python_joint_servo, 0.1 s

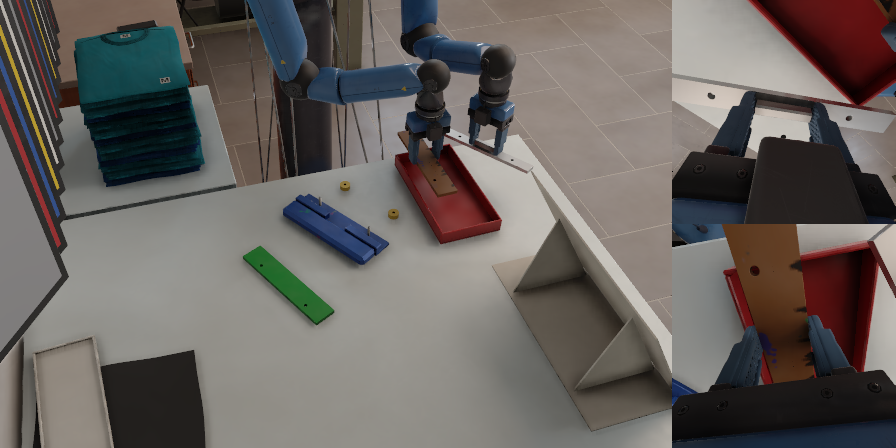R joints -43 10 98 0 -108 55, 380 66 71, 0 0 -100, 21 98 0, 49. L joints -2 2 113 0 -112 -70, 444 201 96, 4 0 -100, -95 -31 -4, 59. Torso joints 677. Camera 1445 -810 1186, -61 36 -70, 51 86 0
right.servo_j([-0.754, 0.171, 1.719, -0.001, -1.891, 0.968])
right.gripper.move(0.049)
left.servo_j([-0.042, 0.035, 1.968, 0.002, -1.959, -1.217])
left.gripper.move(0.059)
torso.move(0.677)

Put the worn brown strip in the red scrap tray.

right.servo_j([-0.766, 0.180, 1.709, -0.002, -1.886, 0.991])
right.gripper.move(0.039)
left.servo_j([-0.042, 0.035, 1.970, 0.003, -1.961, -1.217])
left.gripper.move(0.049)
